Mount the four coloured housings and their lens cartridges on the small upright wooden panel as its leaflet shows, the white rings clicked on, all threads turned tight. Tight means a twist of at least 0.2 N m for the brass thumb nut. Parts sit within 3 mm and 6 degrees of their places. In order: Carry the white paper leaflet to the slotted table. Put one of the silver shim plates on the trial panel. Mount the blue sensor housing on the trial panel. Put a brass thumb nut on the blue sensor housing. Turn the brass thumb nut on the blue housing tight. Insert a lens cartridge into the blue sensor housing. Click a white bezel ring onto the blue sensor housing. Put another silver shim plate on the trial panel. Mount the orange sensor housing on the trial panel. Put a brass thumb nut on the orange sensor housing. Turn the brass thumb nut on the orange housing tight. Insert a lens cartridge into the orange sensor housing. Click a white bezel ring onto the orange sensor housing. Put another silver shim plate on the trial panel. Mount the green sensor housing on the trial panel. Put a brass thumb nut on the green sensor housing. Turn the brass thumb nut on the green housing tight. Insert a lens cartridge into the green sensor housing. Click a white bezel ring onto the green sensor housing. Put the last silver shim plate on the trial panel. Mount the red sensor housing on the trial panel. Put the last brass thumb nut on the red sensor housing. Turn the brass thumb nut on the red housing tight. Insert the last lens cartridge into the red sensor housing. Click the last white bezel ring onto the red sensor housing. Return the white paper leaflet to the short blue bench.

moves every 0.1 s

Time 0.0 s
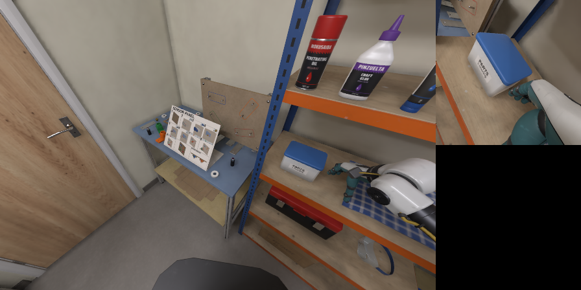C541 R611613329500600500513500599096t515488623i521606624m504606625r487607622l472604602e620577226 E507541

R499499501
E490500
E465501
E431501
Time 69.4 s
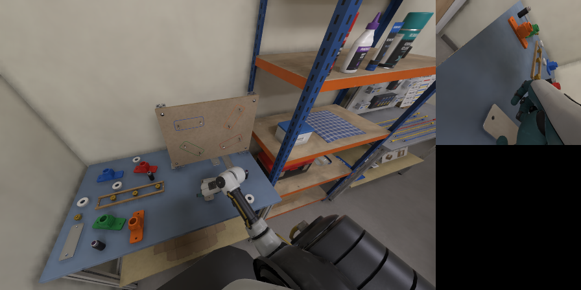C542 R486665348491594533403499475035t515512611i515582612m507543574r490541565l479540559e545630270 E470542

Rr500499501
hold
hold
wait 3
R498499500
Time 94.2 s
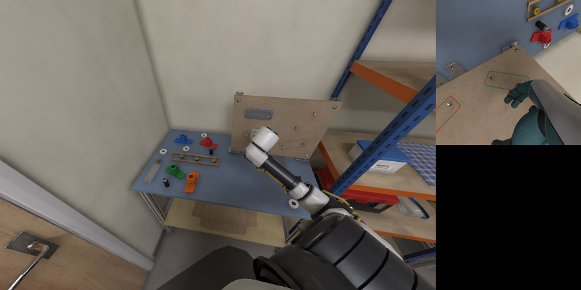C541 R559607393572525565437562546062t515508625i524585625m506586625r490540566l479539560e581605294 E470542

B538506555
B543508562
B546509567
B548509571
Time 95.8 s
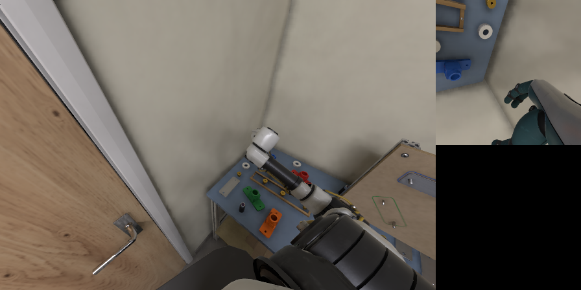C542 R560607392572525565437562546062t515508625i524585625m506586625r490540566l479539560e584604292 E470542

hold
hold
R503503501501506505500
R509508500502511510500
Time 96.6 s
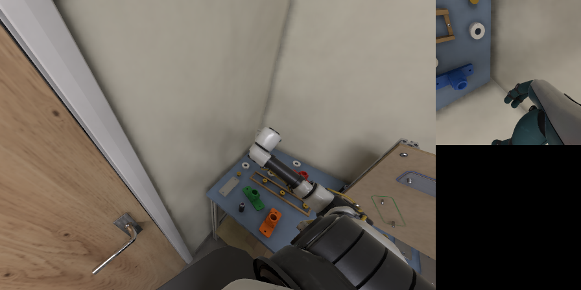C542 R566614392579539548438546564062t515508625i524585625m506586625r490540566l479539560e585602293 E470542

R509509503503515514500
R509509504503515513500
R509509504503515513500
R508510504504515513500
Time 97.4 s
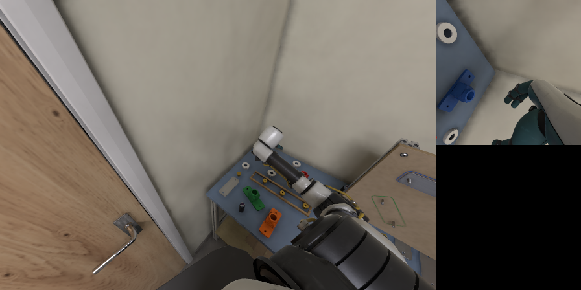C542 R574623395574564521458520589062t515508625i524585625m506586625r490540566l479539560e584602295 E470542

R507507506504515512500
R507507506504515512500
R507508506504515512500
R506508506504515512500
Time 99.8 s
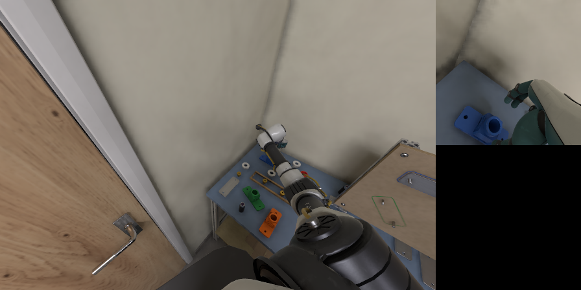C542 R582647410500600499568500573062t515508625i524585625m506586625r490540566l479539560e566603310 E470542

hold
hold
hold
R502516498
R504534497
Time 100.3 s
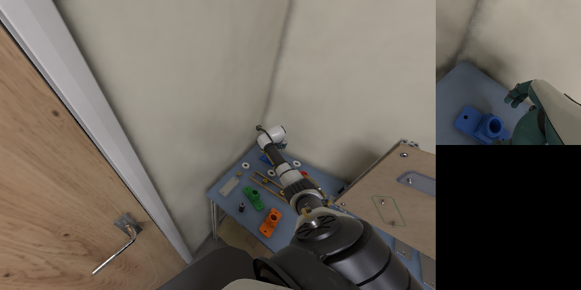C542 R582651410500600500568500573062t515508625i524585625m506586625r490540566l479539560e566603310 E470542

R503543496
R501536498501501500500
R499525498
R499515498
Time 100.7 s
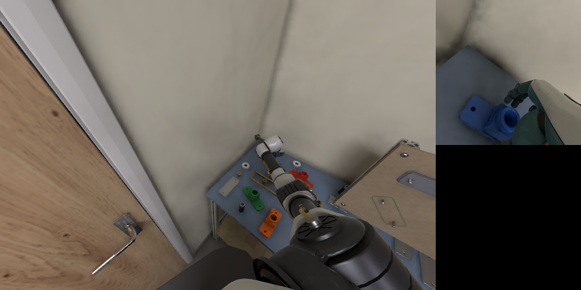C542 R583664409500600500569500573062t515508625i524585625m506586625r490540566l479539560e560606310 E470542

R499506498
hold
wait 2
Rt500504499i500495500m500495500
hold
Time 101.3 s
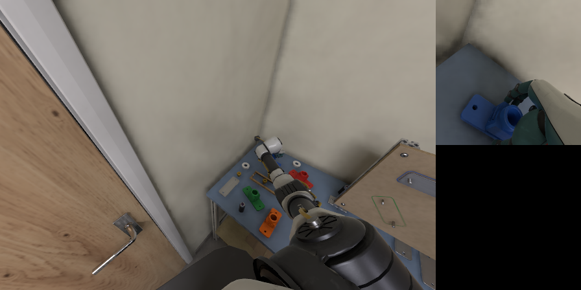C542 R583666409500600500569500573060t515509625i524584625m506585625r490540566l479539560e559606310 E470542

Rt500504500i500495500m500495500
Rt500505500i500495500m500495500
Ri500495500m500495500
Rt500504500i500495500m500495500
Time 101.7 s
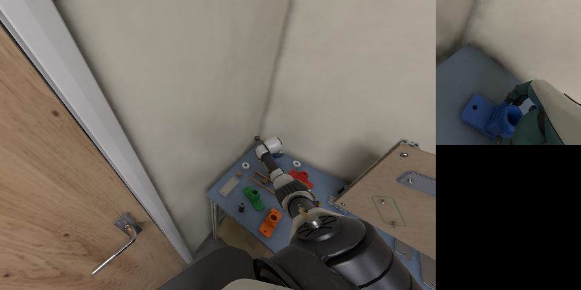C542 R583666409500600500569500573047t515515624i524577625m506578625r490540566l479539560e559606310 E470542

Rt500504500i500495500m500495500
Rt500504500i500495500m500495500
Rt499500500i500498500m500495500
Rt500507499i499497499m500498499l500500499
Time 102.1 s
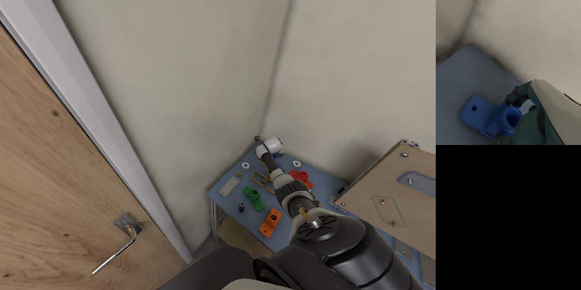C542 R583666409500600500569500573042t515516624i524573626m506573625r490540566l479539560e559606310 E470542

Rt501521496i499491498m500493497r500500497l500500497
Rt503533491i498485496m500487495
Rt503534490i498484496m500485495r500500497l501500497
Rt503534489i498482495m500483494r500500497l501501498
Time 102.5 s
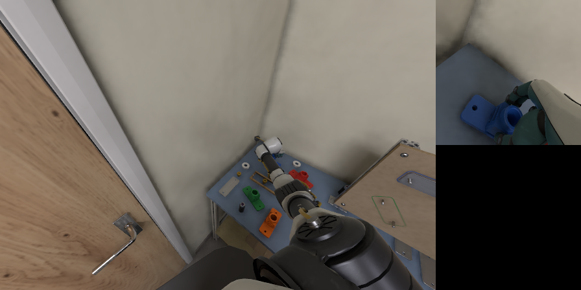C542 R583666409500600500569500573038t515520624i523573625m506573625r490540563l479540556e559606310 E470542

Rr500500497l501501498
Rr500500497l500500498
Rr500500497l500500498
R500495499
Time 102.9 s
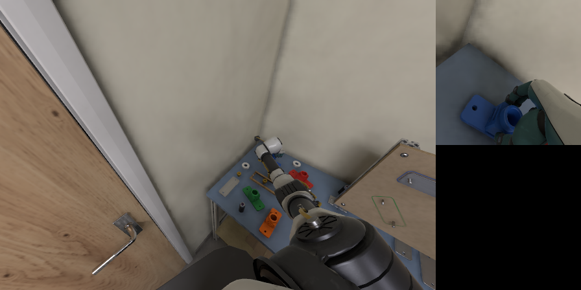C542 R583666409500600500569500573038t515520624i524573625m507573625r490540559l479540554e559606310 E470542

R500483499r500501497l500501498
R500470499501499499500
R499464497506497498500
R497465493511495496500r499501499l500501499
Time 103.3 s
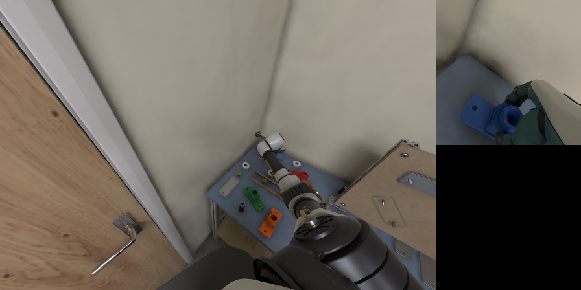C542 R583656409502600505567495574038t515520624i524573625m507573625r490541557l479541552e564606307 E470542

R494467488515494495500
R491467485517493494500
R486468481517492494500t504533489r500502499l500500499
R483467478517492494500
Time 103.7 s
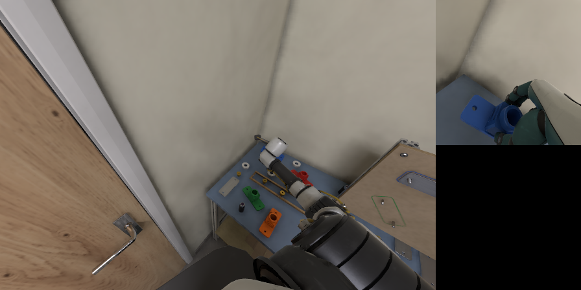C542 R580645405508597525560476577038t515520624i524573625m507573625r490542556l478542551e579606295 E470542

R480466475518492495500
R479466473518492495500
R476466471518491494500
R475467470517492494500
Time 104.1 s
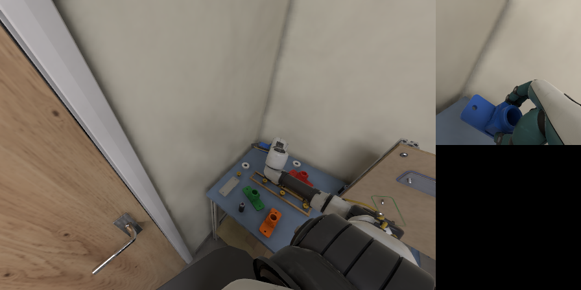C542 R571631395511585551547450573038t516520624i524573625m507573625r490543556l478542551e594598284 E470542

R473467469517492494500
R472467469518492494500
R471468470518492494500
R471469470518492494500
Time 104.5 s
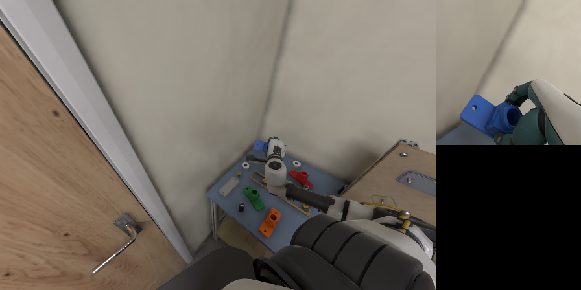C542 R560618383511570570535431563038t516520624i524573625m507573625r490543556l478542551e602589279 E470542

R472470472518492494500
R472471473518492494500
R473473476518492494500
R474475479518492494500
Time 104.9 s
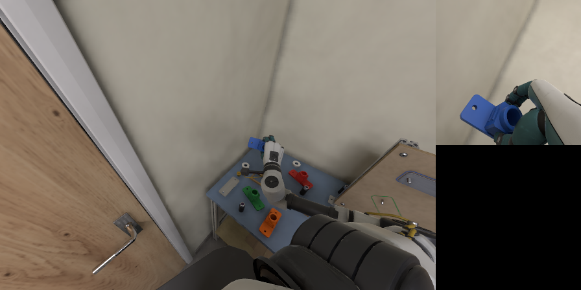C542 R550606373507550586523415548038t516520624i524572625m507572625r490543556l478542551e603590273 E470542

R475478483518492494500
R476480487518492494500
R479483492518492494500
R481485496519492493500
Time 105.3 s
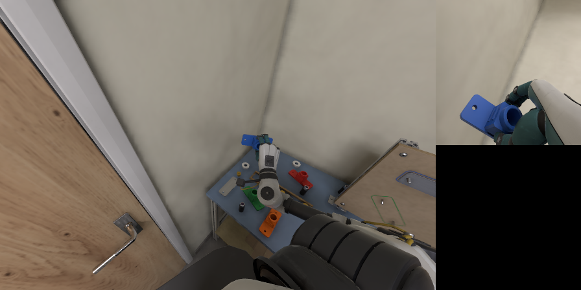C542 R541598369500528596511405528038t516520624i524572625m507572625r490543556l478542551e601595269 E470542

R484489502518492493500
R487492506517493494500
R492495506511495496500
hold
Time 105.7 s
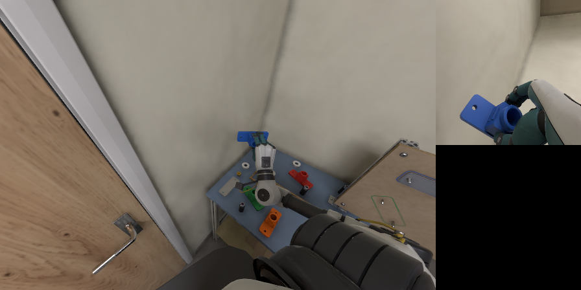C542 R537595370494509599503401510038t516520624i524572625m507572625r490543556l478542551e598598271 E470542

hold
hold
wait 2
R498499501
R497499502
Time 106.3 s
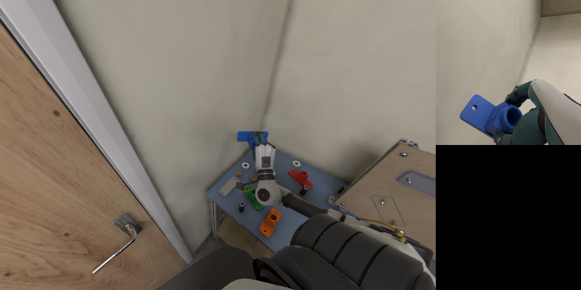C542 R537595370494509599503401510038t516520624i524572625m507572625r490543556l478542551e599597272 E470542

hold
hold
hold
hold
B499499495
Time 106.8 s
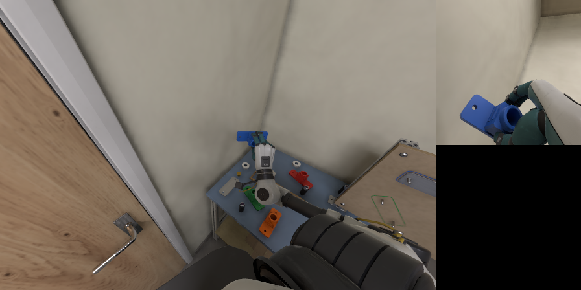C542 R536595371494510599503401510038t516520624i524572625m507572625r490543556l478542551e598598272 E470542

B498498485
B497497473
B496496462
B494495452
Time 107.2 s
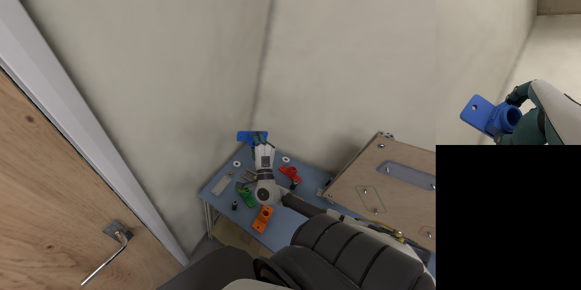C542 R537595371494510599503401510038t516520624i524572625m507572625r490543556l478542551e597598273 E470542

B493494443
B492493436
B492493429
Rt502534489i499483496m498484495 B491492424
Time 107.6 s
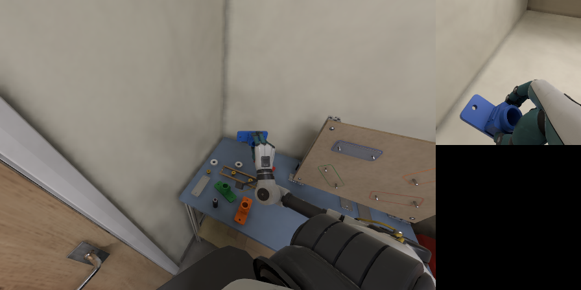C542 R536595371494510599503401510038t516520624i524572625m507572625r490543556l478542551e596598274 E470542

B490492421
B490492418
B490492418
B490492420
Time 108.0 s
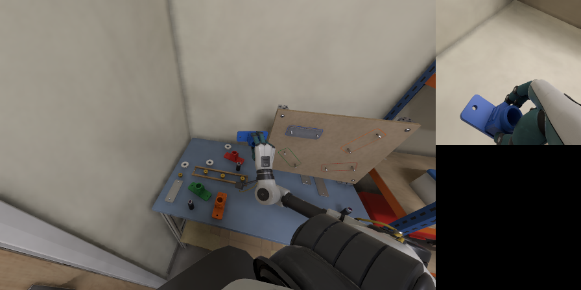C542 R536595371493510599503401510038t516520624i524573625m505573625r490543556l478542551e598598271 E470542

B491492424
B492492429
B492493435
B493494443
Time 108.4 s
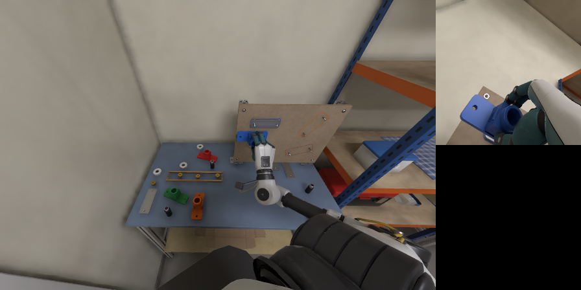C542 R536595370493510599503401510038t516520624i524572625m505573625r490543556l478542551e597598274 E470542

B494495453
B496496462
B497497473
B498498484
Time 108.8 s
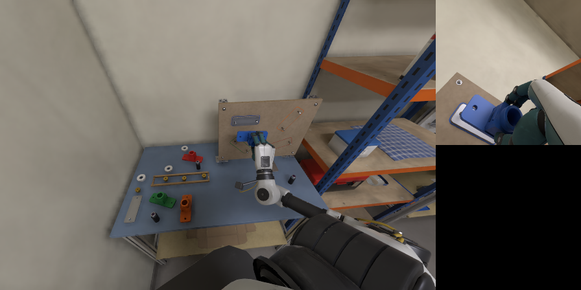C542 R536595371493509599503401510038t516520624i524572625m505573625r490543556l478542551e597598272 E470542

hold
hold
R498499500
hold
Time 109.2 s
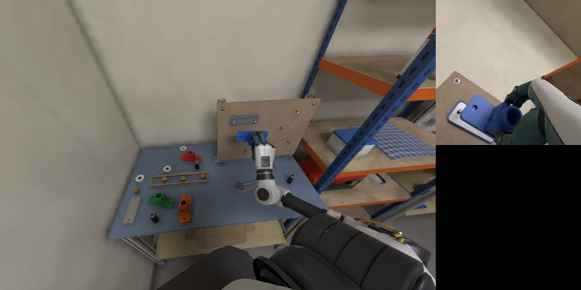C542 R536595370494510599503401510038t516520624i524572625m505573625r490543556l478542551e598598271 E470542

hold
hold
R496498505505498498500
R494497511509496497500
R493496518508496497500
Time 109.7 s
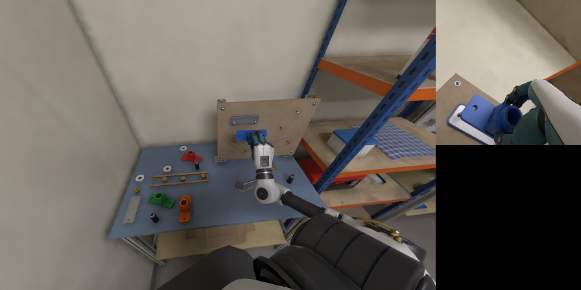C542 R535594372491504600501400504038t516520624i524572625m505573625r490543556l478542551e597599273 E470542

R493495522504498499500
R495496516
R497497507501500500500
hold
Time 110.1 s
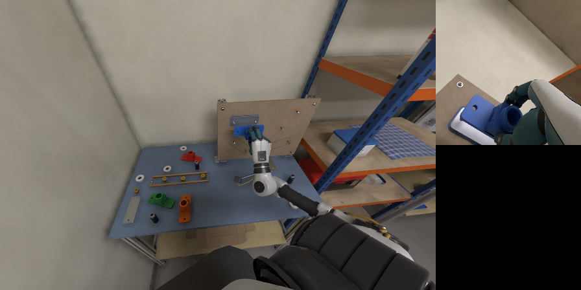C542 R534593378490500599500400500038t516520624i524572625m505573625r490543556l478542551e594602276 E470542

hold
hold
hold
hold
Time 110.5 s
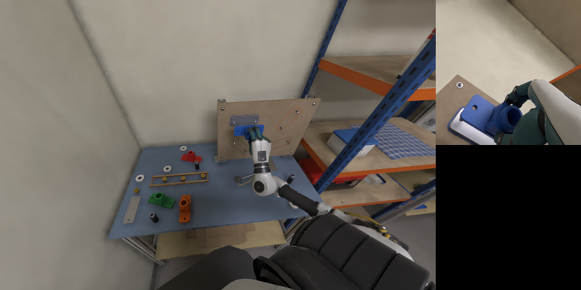C542 R534593378490500599500400500038t516520624i524572625m505573625r490543556l478542551e593602276 E470542

R497500510
R496500520
R496500527500500499500
R496500526
